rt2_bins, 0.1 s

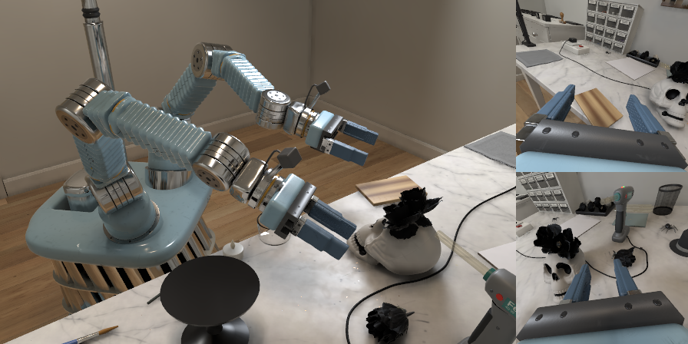R 639 -558 103, 88 -19 -44, -21 -98 0, 43. L 679 -217 98, 94 -22 -26, -23 -97 0, 94. Camera 634 -1157 547, -18 86 -48, 98 19 -3

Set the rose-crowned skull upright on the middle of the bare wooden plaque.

0 136 128 122 128 126 128 158 131 127 126 128 128 128 0
